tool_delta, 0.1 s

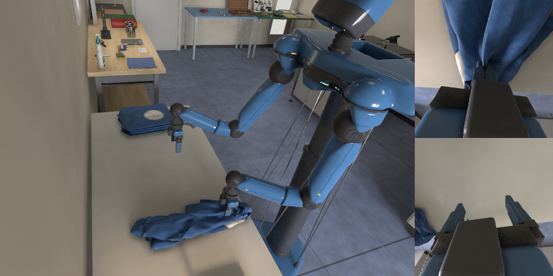R -82 920 1140, 0 100 0, -33 0 95, 94. L 198 1029 796, 0 100 0, -22 0 97, 8. Base. Camera 1061, 6 60 80, 99 -10 0

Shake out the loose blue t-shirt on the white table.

R500500500 L500500500500500500495 B500500500
